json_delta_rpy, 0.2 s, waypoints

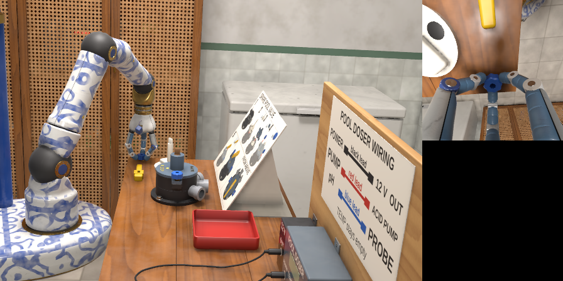R 391 316 862, -1 0 -100, -61 79 0, 25, tips 0 -21 146, 18 10 146, -17 10 146. Camera -85 -1486 1507, 36 89 -30, 93 -36 6

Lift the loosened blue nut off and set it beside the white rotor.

{"arm": {"position": {"x": -1.2, "y": -1.7, "z": -4.2}, "rotation": {"roll": 0.2, "pitch": -0.1, "yaw": 0.1}, "grip": 0.21, "thumb": {"thumb_x": 0.0, "thumb_y": -3.4, "thumb_z": 0.2}, "index": {"index_x": 2.5, "index_y": 1.5, "index_z": 0.2}, "middle": {"middle_x": -3.3, "middle_y": 2.0, "middle_z": 0.5}}}
